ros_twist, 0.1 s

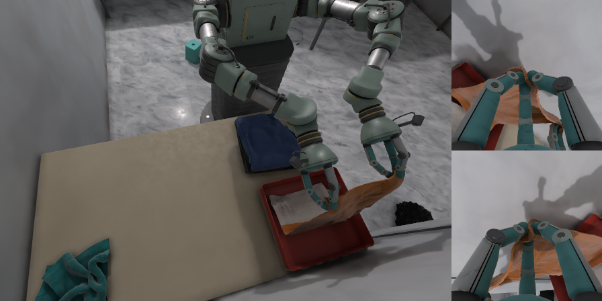R 849 -97 366, 97 -1 -23, -23 0 -97, 1, tips 0 -4 147, 7 9 148, -7 7 148. L 824 101 377, 97 0 -23, 23 0 97, 0, tips 0 8 147, 5 -6 147, -5 -7 147. Base. Camera 888 -405 897, -41 16 -90, 27 96 5

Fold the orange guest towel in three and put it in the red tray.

right_twist: {linear: {x: -0.052, y: 0.000, z: -0.017}, angular: {x: -0.02, y: 0.13, z: 0.00}}
right_gripper: {position: 0.040}
right_thumb: {thumb_x: 0.000, thumb_y: 0.000, thumb_z: 0.000}
right_index: {index_x: 0.000, index_y: 0.000, index_z: 0.000}
right_middle: {middle_x: 0.000, middle_y: 0.000, middle_z: 0.000}
left_twist: {linear: {x: -0.048, y: -0.001, z: -0.016}, angular: {x: -0.01, y: 0.10, z: 0.00}}
left_gripper: {position: 0.037}
left_thumb: {thumb_x: 0.000, thumb_y: 0.000, thumb_z: 0.000}
left_index: {index_x: 0.000, index_y: 0.000, index_z: 0.000}
left_middle: {middle_x: 0.000, middle_y: 0.000, middle_z: 0.000}
cmd_vel: {linear: {x: 0.000, y: 0.000}, angular: {z: 0.00}}
